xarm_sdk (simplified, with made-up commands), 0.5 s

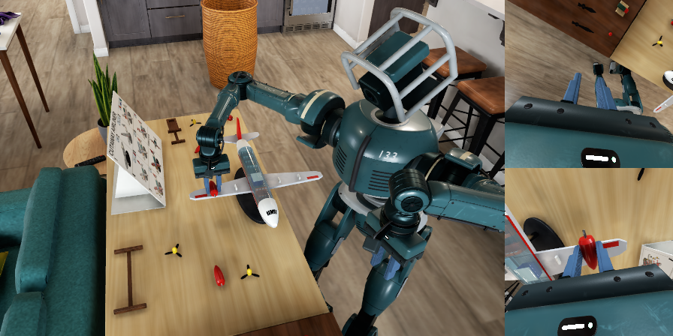R 339 -395 142, 0 1 -100, 86 -50 -1, 26. L 403 230 377, 1 0 -100, -26 -96 0, 29. Base. Camera 964 413 1069, -54 -55 -64, -71 70 1
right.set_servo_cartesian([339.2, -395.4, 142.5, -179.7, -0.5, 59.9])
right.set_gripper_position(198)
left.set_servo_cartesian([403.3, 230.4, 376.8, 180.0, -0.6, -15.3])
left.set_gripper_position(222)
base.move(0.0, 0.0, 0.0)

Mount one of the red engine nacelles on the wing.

right.set_servo_cartesian([323.2, -405.5, 131.2, -179.6, -0.4, 60.3])
right.set_gripper_position(117)
left.set_servo_cartesian([403.5, 230.3, 376.7, 180.0, -0.6, -15.3])
